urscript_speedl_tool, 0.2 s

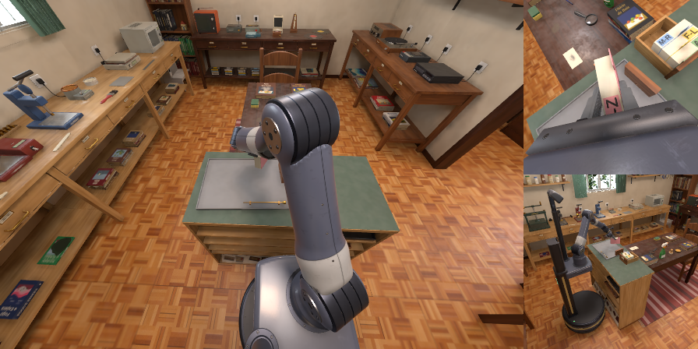R 7 549 585, 32 75 58, 90 -6 -43, 33. Base. Head 1 51. Camera 1598, 0 78 62, 100 0 0

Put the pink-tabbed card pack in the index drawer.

speedl(in_tool([0.114, 0.146, 0.112, -0.63, -0.10, 0.53]), a=5)
rq_move(197)
set_base([0.000, 0.000, 0.00])
set_head([0.00, 0.00])
